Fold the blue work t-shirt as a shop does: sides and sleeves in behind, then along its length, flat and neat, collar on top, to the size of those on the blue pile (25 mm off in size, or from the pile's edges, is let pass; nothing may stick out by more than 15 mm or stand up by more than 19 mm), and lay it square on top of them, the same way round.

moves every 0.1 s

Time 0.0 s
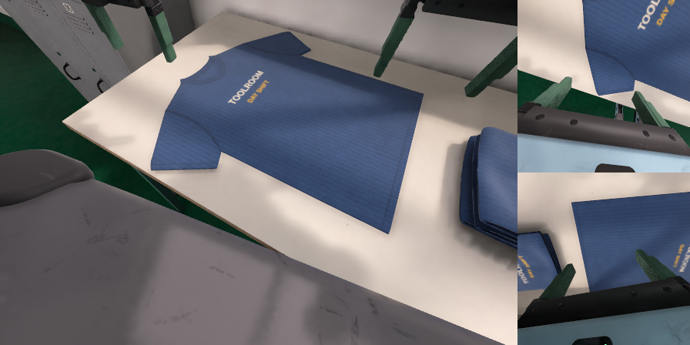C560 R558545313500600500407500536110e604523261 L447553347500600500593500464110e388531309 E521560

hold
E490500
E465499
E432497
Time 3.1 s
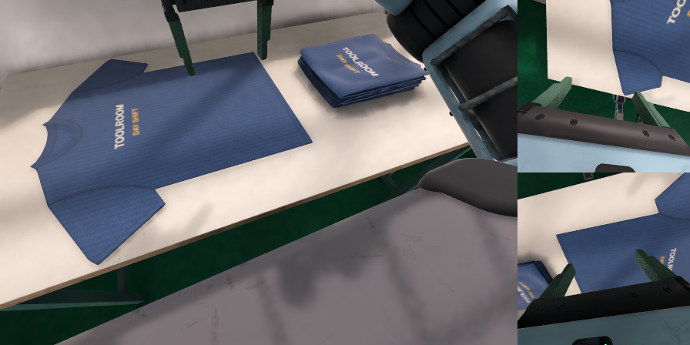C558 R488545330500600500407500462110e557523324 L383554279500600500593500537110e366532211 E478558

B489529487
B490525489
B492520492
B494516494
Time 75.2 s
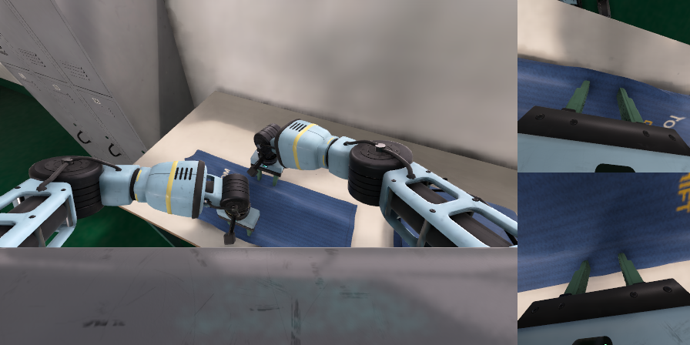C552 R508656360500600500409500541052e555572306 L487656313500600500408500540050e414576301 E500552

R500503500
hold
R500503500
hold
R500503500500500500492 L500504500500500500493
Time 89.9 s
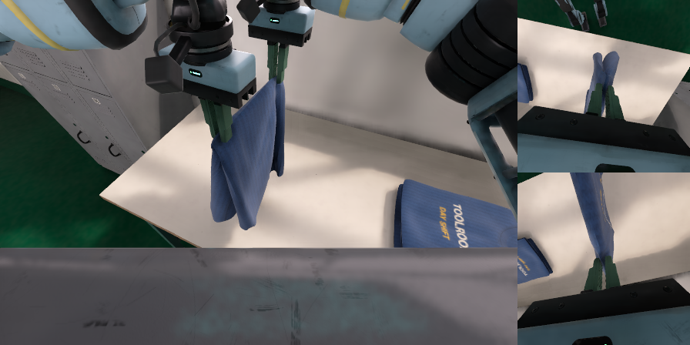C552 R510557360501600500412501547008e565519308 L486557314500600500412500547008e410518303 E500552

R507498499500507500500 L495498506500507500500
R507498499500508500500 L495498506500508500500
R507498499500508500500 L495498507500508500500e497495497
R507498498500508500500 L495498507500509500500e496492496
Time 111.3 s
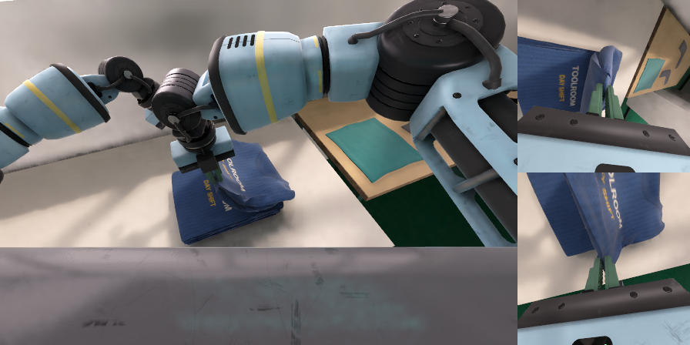C552 R476598320508600503593492536006e546524308 L457598369552583521577444530007e385555292 E500552

R516500505 L517500506500501500500 B495514504
R517500505500501499500 L518499505 B495514504
R518500506 L519500506 B495515504
R519500506500501500500 L519500507 B495515503
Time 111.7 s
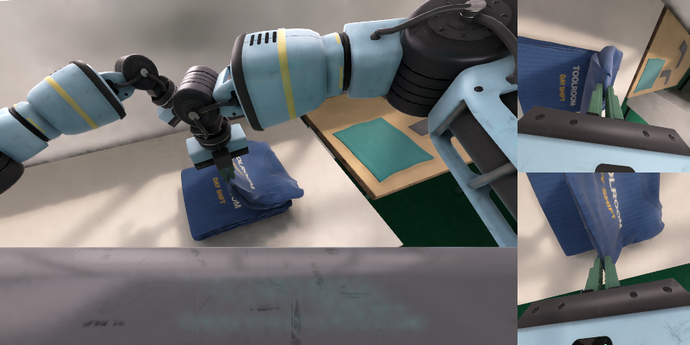C552 R483598322508600503593491535006e552523309 L465598371552583520577444529007e391556296 E500552

R518500506 L519500506500501500500 B495516503
R518500505500501500500 L520499506 B494516504
R519500506 L521500506500501500500 B494516504
R519499505500501500500 L520500506 B494516504
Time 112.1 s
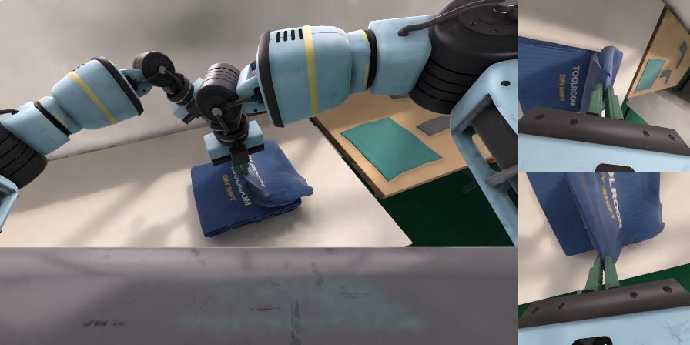C552 R491598325508600503594491534006e560523309 L473598374553583519578444529007e398556301 E500552

R519500505 L520500506 B495516504
R518500506500501500500 L520500506500501500500 B495516504
R518500506 L520500506 B495516504
R518500505 L519500506 B494516504
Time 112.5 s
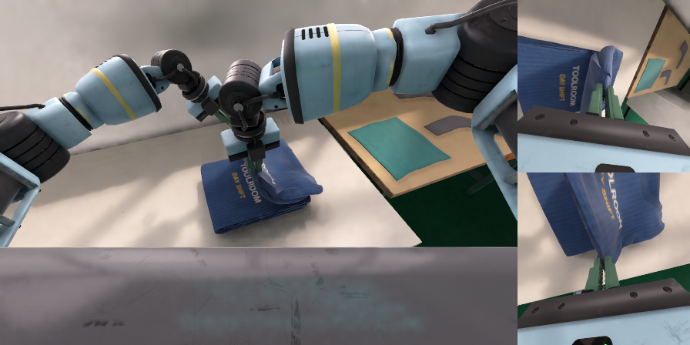C552 R499598327508600503594491533006e568523309 L482598376553583518578444528007e406556304 E500552

R518500505500501500500 L519499506501501500500 B495515504
R518499504 L518499505 B495514503
R517500505 L518500506 B495514503
R517500505500501500500 L518501505 B495514503
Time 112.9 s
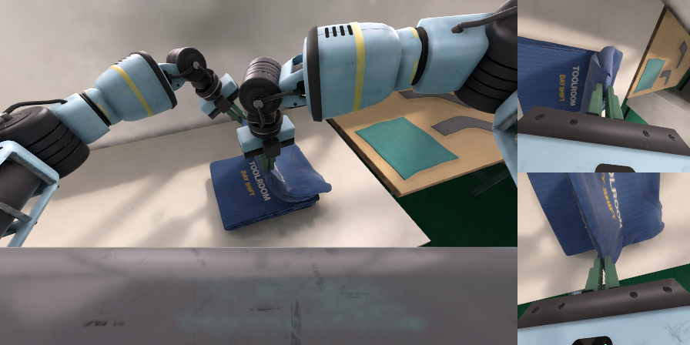C552 R506598329508600503594492532006e574522308 L489598379553583518578444527007e413555307 E500552

R515500504e511496498 L516500504500501500500 B496513503
R514499504 L514499504 B496512503
R513500504 L515500504 B496511503
R513500503500501499500 L514499504 B496511503
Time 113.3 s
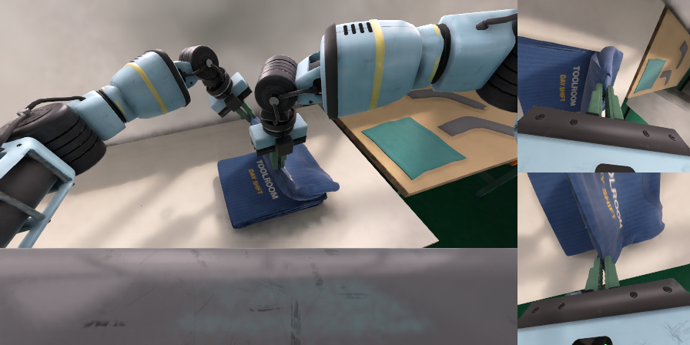C552 R513597331508600503595492532006e580521307 L497597380553583518579444526007e421555309 E500552

R512500502 L512500503 B497510502
R510500502 L510500503500501500500 B497508502
R509500503 L509500503 B497507502
R508500503 L509500502 B498507502
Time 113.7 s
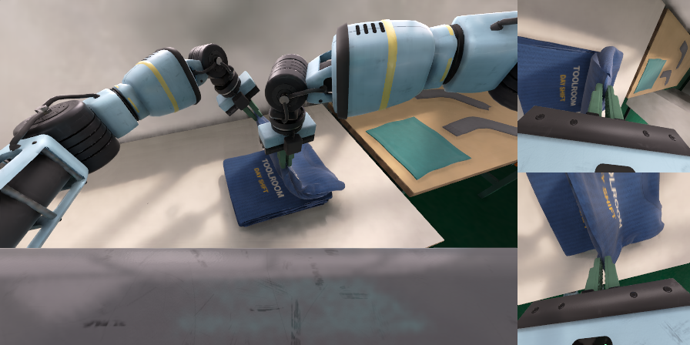C552 R518598332509600503595491531006e583521306 L502598381553583517579444526007e426554310 E500552

R506499502 L507499502 B498506501
R504500501500501500500 L505500502 B499504501
R504500500 L504500501 B499503501
hold
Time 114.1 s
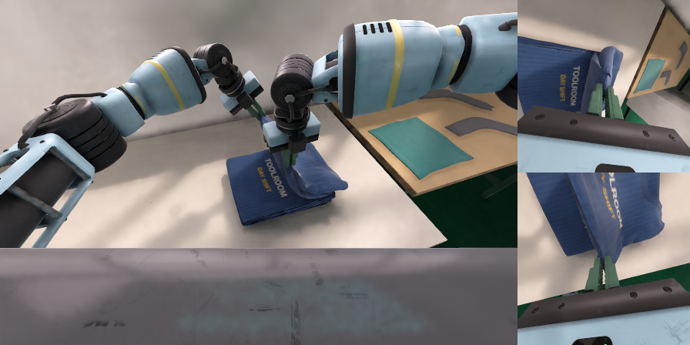C552 R520597332509600503595491530006e585521306 L504597382553583517579444525007e429554310 E500552

R501500501
R500500500 L500500500
hold
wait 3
Re502506501
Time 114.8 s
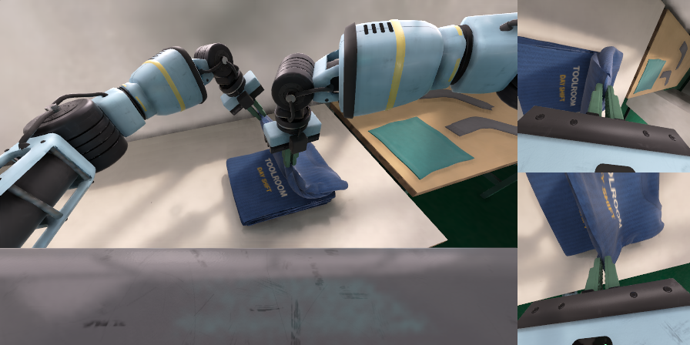C552 R520597332509600503595491530006e585521306 L504597382553583517579444525007e429554310 E500552

Re505516503
Re507524503
Re507527503
Re505527502
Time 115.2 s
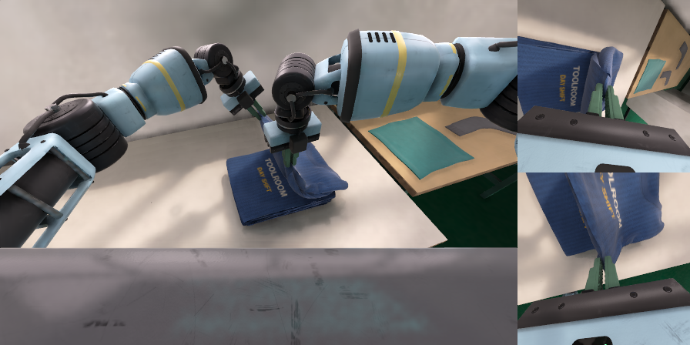C552 R520597332509600503595491530006e588530307 L504598382553583517579444526007e429554310 E500552

Re504528502
R499501500e501525502 L499501500
R494506498500500498500e493517503 L495505498
R489511496501500497500 L490510496500501499500
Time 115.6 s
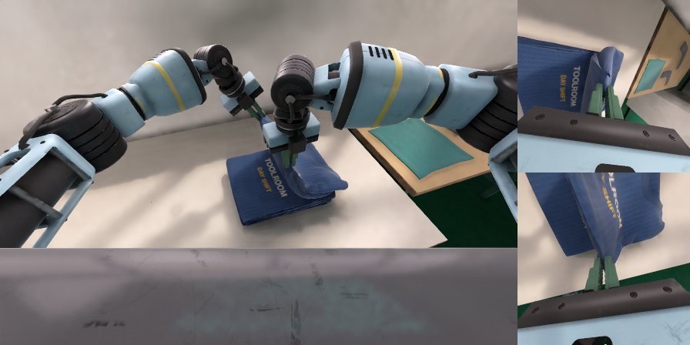C552 R519599332510600503595490530006e587540308 L503599382553583517579444525007e428555310 E500552

R486512496502501496500 L487511496501501498500
R487513496501500496500 L486513496
R488512496501500496500 L487512496500500499500
R488512495502500496500 L488512496500500499500
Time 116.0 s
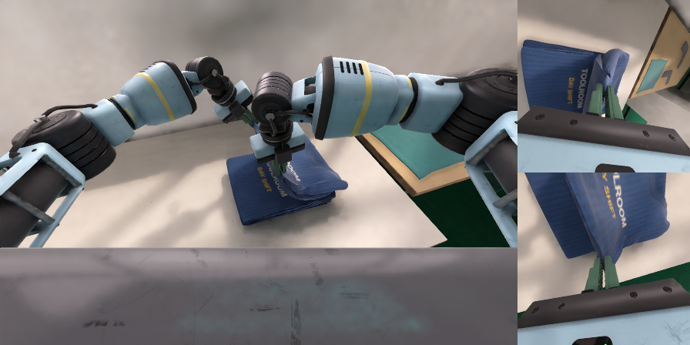C552 R514604331515599505594484530006e580542310 L498604380555582517578443525007e422558308 E500552

R488512495502500496500 L488513495500500498500
R487512496501500496500 L487512495
R487512496501500496500 L487512496501500499500
R488512496501500496500 L488512496501500499500
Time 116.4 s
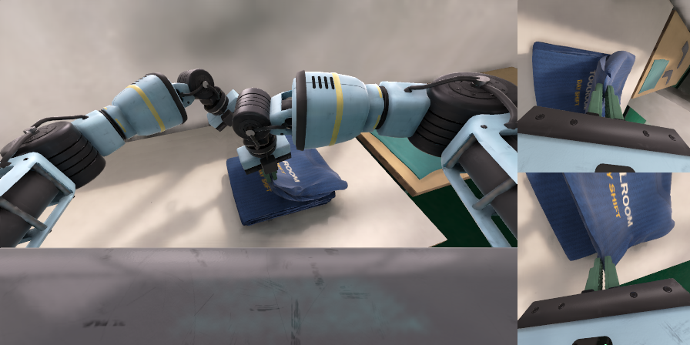C552 R509608329521598506593478529006e572544311 L493609379556581517577441524007e415562306 E500552

R488512496502500496500 L488512496500500499500
R487512496502500496500 L488512496500500499500
R488514495502500495500 L489513496
R489515496502500494500 L489515496500500499500
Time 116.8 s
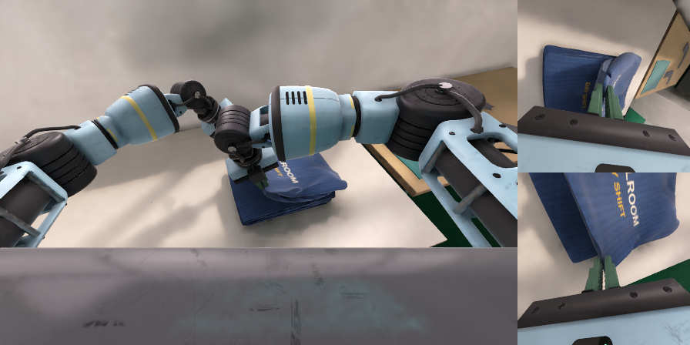C552 R504614327527596509592472529006e563547311 L488614377557580518576440524007e411566304 E500552

R490515497502500494500 L489515496501500498500
R490515497502500494500 L489515497
R489515496502500494500 L489515497500500499500
R489515496502500494500 L490514496500500499500
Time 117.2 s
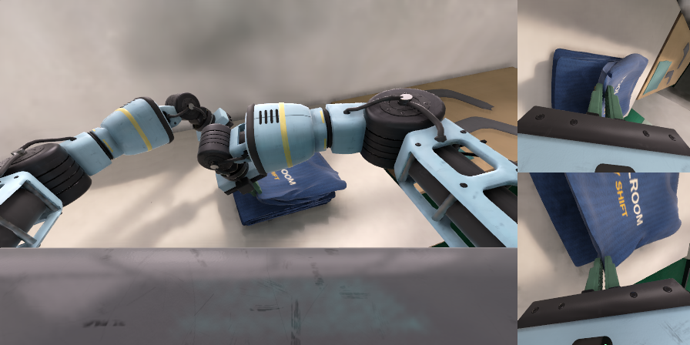C552 R499621325537592512588462528006e553551310 L483621375559579519575438524007e407570301 E500552

R490515496502500494500 L489515496
R490514496502500494500 L490515497501500499500
R492512498502500495500 L492513497
R494511498501500496500 L494511498500500499500
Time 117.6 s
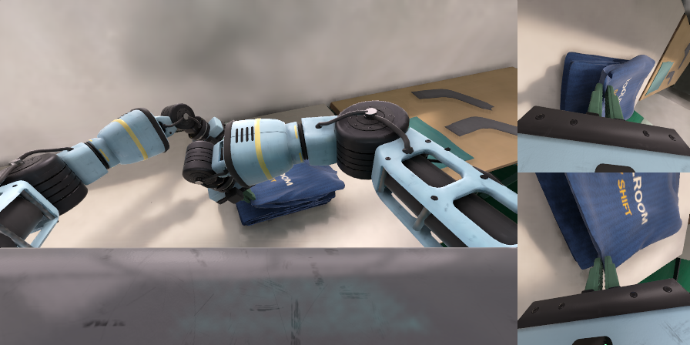C552 R495627324544589514585454526006e543555308 L479627374560578519574437524007e404573298 E500552

R495510498501500497500 L495510498
R495510498501500496500 L495510498
R494510498501500496500 L494510499
R494510498501500496500 L494510498500500499500
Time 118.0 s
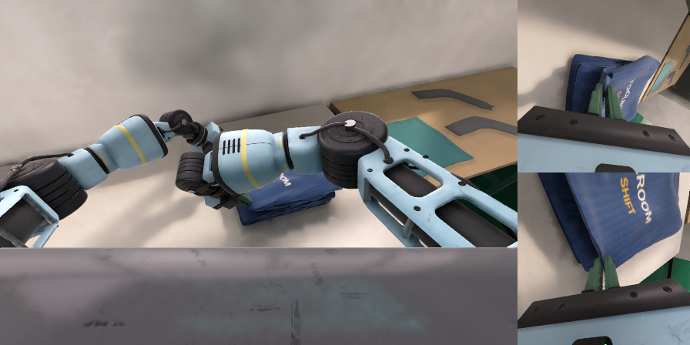C552 R493631323549586515582449526006e537558306 L477631373560577519574437524007e404575297 E500552

R495510499502500496500 L495510498
R495509499502499497500 L496508499
L497505499501500500500
R499501500500500500500
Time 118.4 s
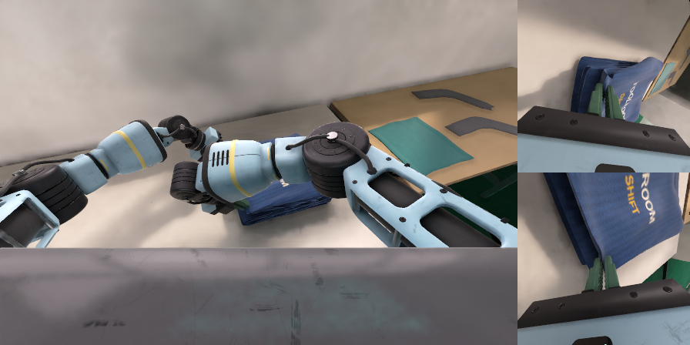C552 R490635323553583517579444525006e532560303 L475635372561577519573436524007e403577296 E500552

L500500500
hold
hold
hold
R498500499 L498500500
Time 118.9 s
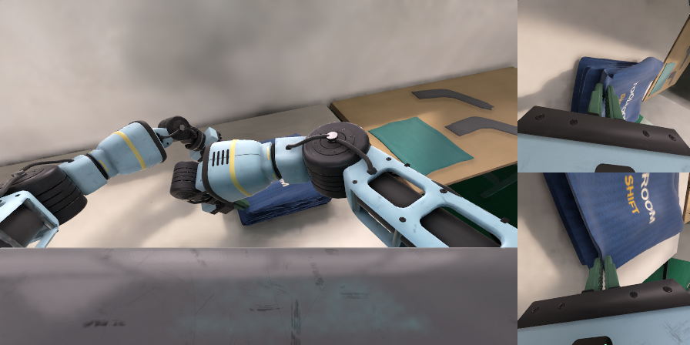C552 R490635323553583517579444525006e532560303 L475636372561577520573436523007e403577296 E500552

R497500499500500500503 L497500500499501500505
R497500499
R498499499500500501508 L499499500500500501504
R498499499 L499499499
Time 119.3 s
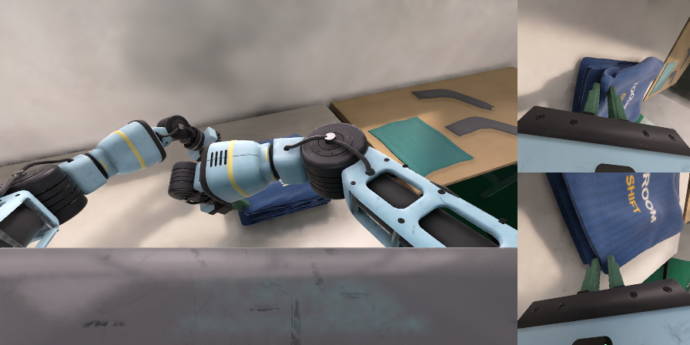C552 R489635322553583517579445525016e531560303 L474635372561577519574436523015e403577296 E500552

R499499500499500501505 L499499499500500501505
R498499500499500501500 L498499500499500501500
R498498500499500502505 L498498500499500502505
R498497499500500503500 L498497499499500502500
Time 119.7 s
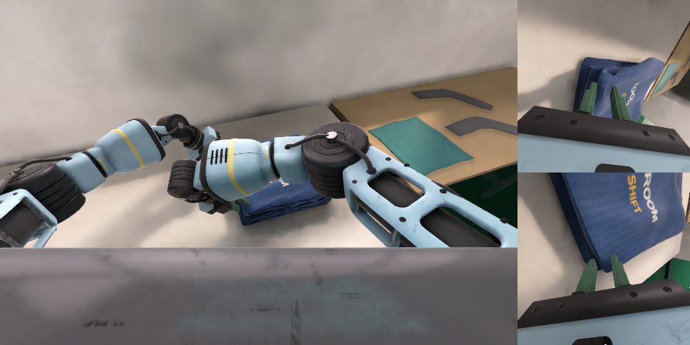C552 R489635322551585516581447526026e532560303 L473635372559578518575438524025e403576296 E500552

R498497499500500503500 L497497499499500503500
R495497499499500504500 L495498498499500505500
R492497498497500506500 L493498498498500506500
R492497497497500507500 L491497497497500507500
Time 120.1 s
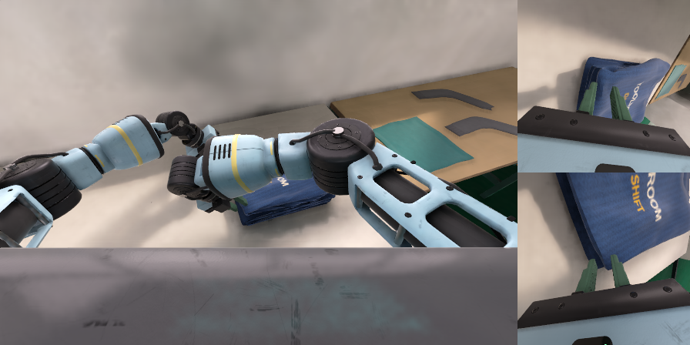C552 R486633322545588514584452526026e534559304 L471634371554582517579443525025e402574297 E500552

R492498497498500507503 L491497497498500507504
R491497497498500507500 L492497497498500507500
R491497497498500507500 L492497497497500507500
R491497497498500507500 L492497497497501507500
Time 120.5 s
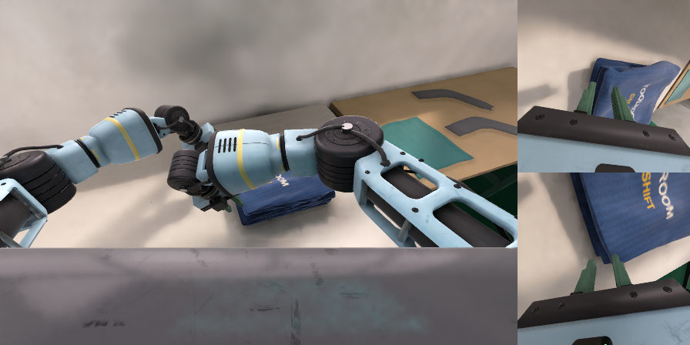C552 R483632320536593511588462528029e536559305 L467632370545588514584453527029e401570298 E500552

R492497497497500508506 L492496497498501508505
R494489498497500509500 L493488498498500509500
R495481499497500510505 L495481498497500510506
R496477499497500511500 L497477499496500511500
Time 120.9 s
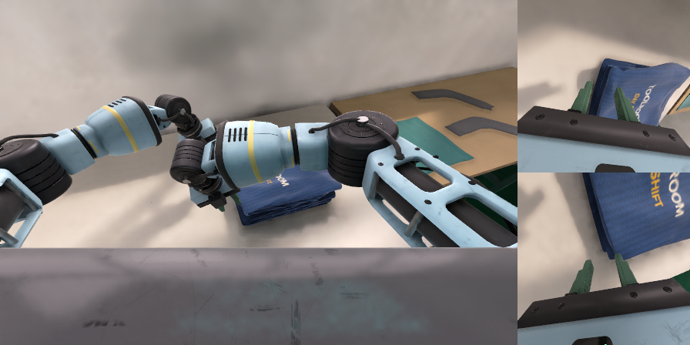C552 R480627319523597508593476529040e542557307 L464627369533594510590465528040e402564300 E500552

R497477499496500511503 L497477499496500511503
R501477500497500509500 L500477500497500509500
R504478501498500507503 L504478501497500508503
R505477501498500506500 L505478501497500507500
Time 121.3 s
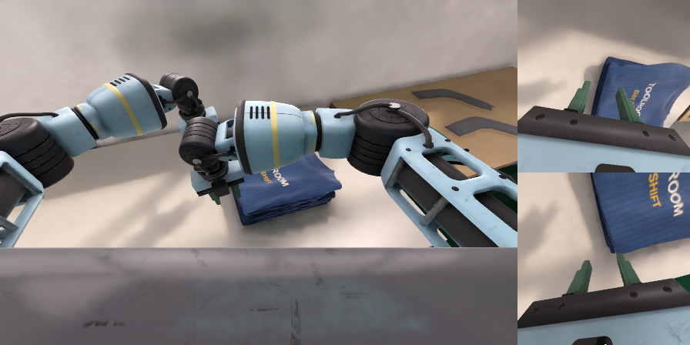C552 R480617319510599504595490530046e551553310 L464618369519598506593480529046e407557304 E500552

R505477502498500506504 L506477502498500507504
R506477502498500506500 L506477502498500507500
R505479502498500505500 L506478501498500506500
R503487501498500503500 L504486501
